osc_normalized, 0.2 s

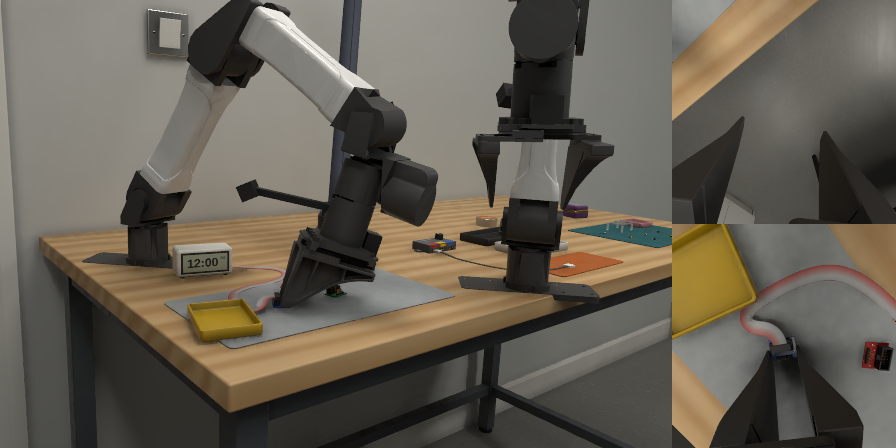R 238 -35 16, 9 -28 -96, -95 -30 -1, 24. L 279 247 163, -1 3 -100, 4 100 3, 75. Camera 973 112 252, -98 -11 -18, -12 99 4

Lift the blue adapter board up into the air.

[0.006, 0.002, 0.001, 0.000, -0.005, -0.001, 0.14, 0.000, 0.000, 0.000, 0.000, 0.000, 0.000, -1.00]
